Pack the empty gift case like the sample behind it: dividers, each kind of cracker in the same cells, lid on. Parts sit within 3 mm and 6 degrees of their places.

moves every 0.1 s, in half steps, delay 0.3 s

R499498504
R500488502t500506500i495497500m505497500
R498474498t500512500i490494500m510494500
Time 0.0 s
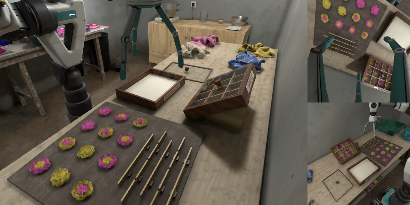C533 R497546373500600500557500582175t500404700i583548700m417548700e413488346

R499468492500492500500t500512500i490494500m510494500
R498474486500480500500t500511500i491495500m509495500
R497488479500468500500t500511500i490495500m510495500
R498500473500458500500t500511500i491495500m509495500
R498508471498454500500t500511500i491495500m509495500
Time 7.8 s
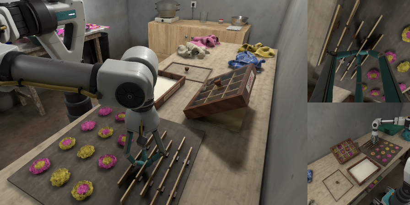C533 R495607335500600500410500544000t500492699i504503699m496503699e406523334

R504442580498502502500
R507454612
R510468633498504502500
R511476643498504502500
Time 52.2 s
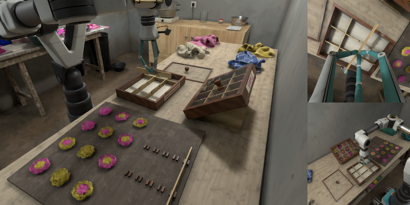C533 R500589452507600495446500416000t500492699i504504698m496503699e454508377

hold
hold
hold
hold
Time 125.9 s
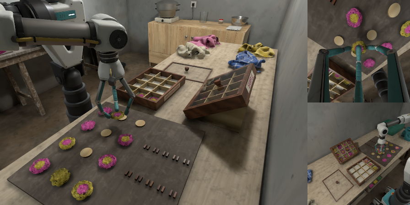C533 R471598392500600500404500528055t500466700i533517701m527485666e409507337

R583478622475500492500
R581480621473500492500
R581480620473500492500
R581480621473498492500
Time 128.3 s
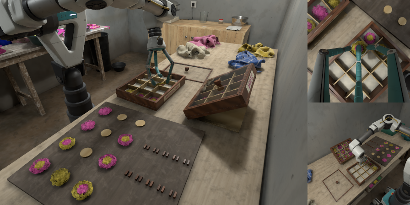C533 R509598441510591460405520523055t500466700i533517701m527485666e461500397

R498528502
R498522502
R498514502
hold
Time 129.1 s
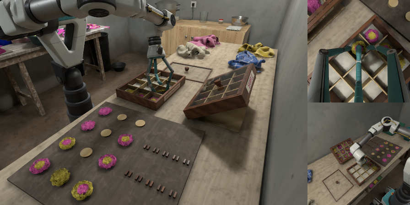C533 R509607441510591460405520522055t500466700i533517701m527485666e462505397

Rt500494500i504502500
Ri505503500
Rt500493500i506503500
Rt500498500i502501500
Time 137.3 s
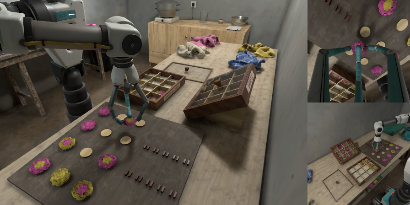C533 R480599382499600502404499529055t500466700i532518700m527485666e404511334

R524478647477500494500
R526478648479500495500
R526480648479500495500e614458631
R526480648477500494500e608460644
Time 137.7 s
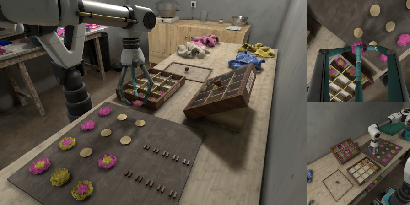C533 R485595407503599487404506529055t500466700i532518700m527485666e429501351

R524480647477500494500
R524482645477500492500
R522494635479500493500
R519510616483498493500
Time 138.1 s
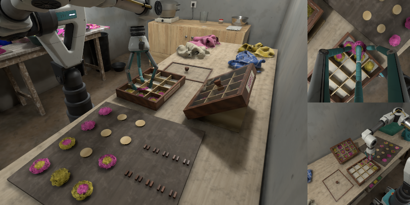C533 R490592430505596474405513528055t500466700i532518700m527485666e448495374

R512526579488498496500
R506536543
R502530516
hold
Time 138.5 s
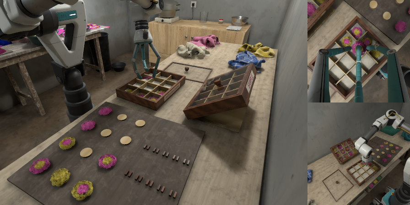C533 R494592447508593464405518526055t500466700i532518700m527485666e457493392

hold
hold
hold
hold
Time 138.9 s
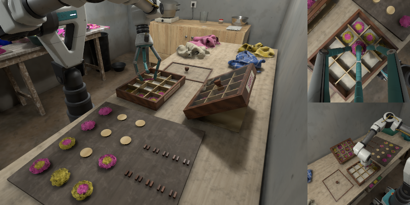C533 R494596450509592463405519525055t500466700i532518700m527485666e460496399

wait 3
R500508502
R500520502
R500532502
R500538502
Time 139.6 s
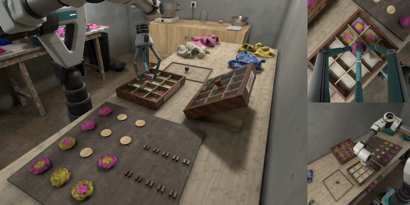C533 R494596450509593463405519525055t500466700i532518700m527485666e460496399

R500538502
R500534502
R500528502
R500524502
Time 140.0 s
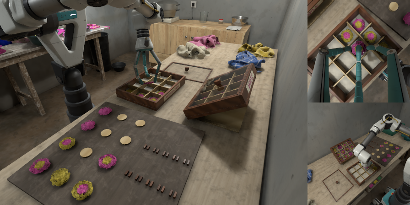C533 R494602450509593463405519525055t500466700i532518700m527485666e461500400

hold
hold
hold
R498500502
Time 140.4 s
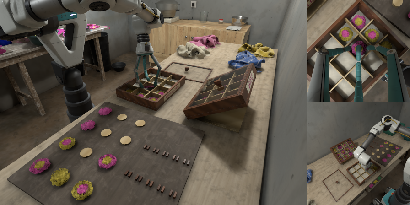C533 R494607451509593463405519525055t500466700i532518700m527485666e462502401

hold
hold
hold
hold
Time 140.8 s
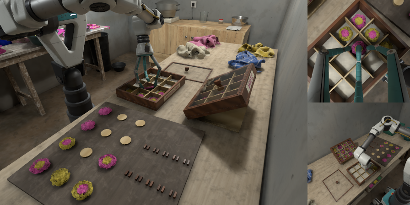C533 R494607451509593463405519525055t500466700i532518700m527485666e462502401

R498498500
hold
hold
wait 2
Rt500494500i504502500
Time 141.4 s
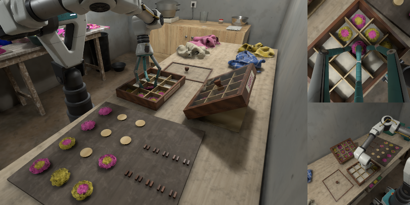C533 R494607450509593463405519525055t500466700i532518700m527485666e462502400

Ri505503500
Rt500493500i506503500
Rt500498500i502501500
Rt500501500i501501500
Rt500503500i499501500
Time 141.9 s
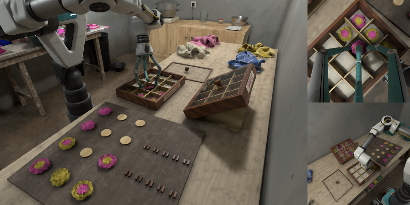C533 R494607450509593463405519525060t500460700i534519700m527485666e462502400

Rt500502500i498500501
Ri498500501
hold
Ri500500499
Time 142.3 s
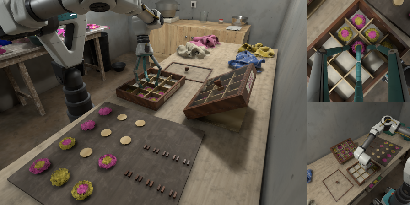C533 R494607450509593463405519525060t500461700i534519700m527485666e462502400

Rt500499500i501500499
Ri502501499
hold
Rt500499500
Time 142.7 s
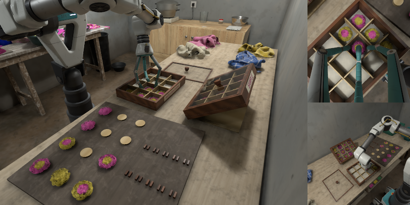C533 R494607450509593463405519525059t500461700i533519701m527485666e462502400

hold
hold
R498484502
R498468500
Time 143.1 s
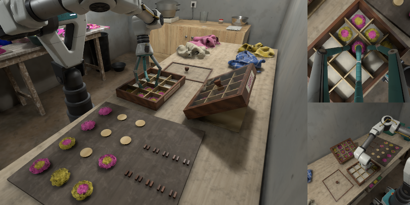C533 R494607450509593463405519525060t500460700i534520700m527485666e462502400

R491448495502500500500
R478438483506500503500
R455446461516500504500
R432462439525498508500
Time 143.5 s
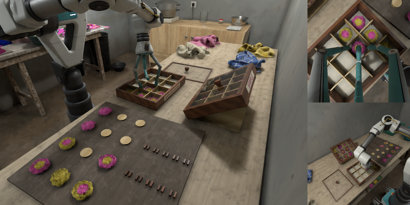C533 R494603450509593463405519525061t500460700i534520700m527485666e461500399

R413476420533498509500
R402484410535498509500
R399488408537498510500e379522322
R396488409537498510500
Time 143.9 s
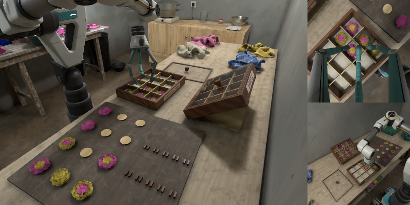C533 R487597444507596472405514526061t500460700i534520700m527485666e456497388

R398488410539498512500
R398490410537498512500
R400490412537498512500
R405494417535498509500e308556392
